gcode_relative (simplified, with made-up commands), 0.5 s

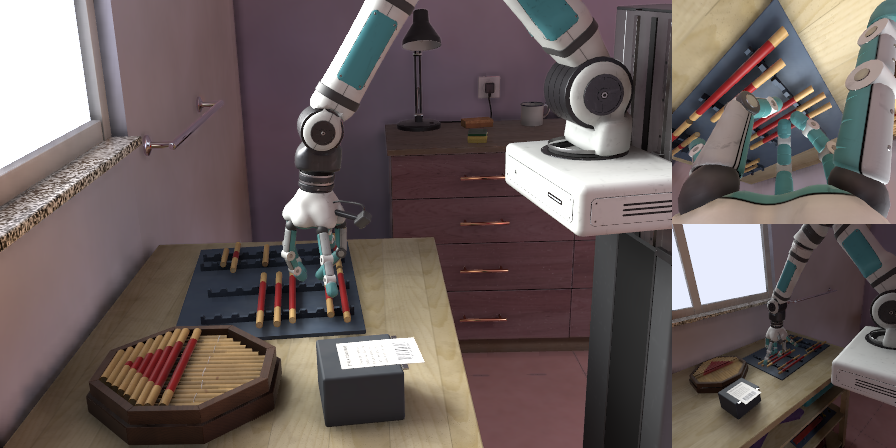R 547 -4 95, 12 -1 -99, 99 -11 12, 18, tips 0 -17 147, 109 -35 133, 10 13 146, -10 14 147, -113 -37 129. Base. Camera 649 1249 588, -11 -94 -31, -99 13 -4

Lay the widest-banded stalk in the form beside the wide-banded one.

G91 G1 X-55.0 Y-50.6 Z-30.5 A0.7 B5.3 C1.5 S17.9
M100 (little) 1.0 0.0 0.0
